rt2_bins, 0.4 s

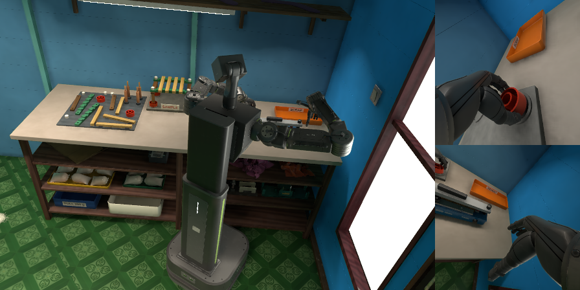R 451 -302 275, 0 0 -100, 100 0 0, 81, tips 13 -10 103, 18 89 104, 3 90 105, -11 90 102, -24 88 86. L 711 159 50, 16 -5 -99, -92 35 -17, 50, tips 12 -8 104, 17 -71 105, 4 -71 106, -11 -66 103, -24 -67 91. Base. Camera -1134 -584 1184, 71 37 -59, 52 -85 8

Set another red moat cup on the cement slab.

0 128 128 128 128 128 128 0 128 128 128 128 128 128 128 128 128 128 128 128 128 128 128 128 128 121 129 127 129 143 129 128 128 128 128 128 128 128 128 128 128 128 128 128 128 128 128 128
